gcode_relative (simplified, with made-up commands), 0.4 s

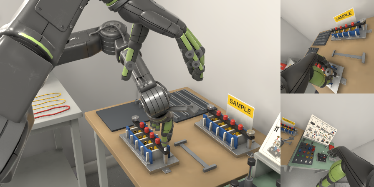R 424 -221 1334, 0 0 -100, 100 0 0, 96, tips 15 -12 123, 21 106 124, 4 106 125, -13 107 122, -28 104 102. L 494 135 955, 0 2 -100, -32 -95 -2, 21, tips 15 -28 124, 24 -64 125, 7 -65 126, -10 -42 59, -21 -40 53. Base. Camera 345 -737 1542, 7 90 -43, 99 -10 -3

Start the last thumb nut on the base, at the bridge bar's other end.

T1 G91 G1 X0.1 Y-0.4 Z-0.1
T2 G91 G1 X1.3 Y0.0 Z-9.6 A0.0 B0.0 C0.0 S6.3
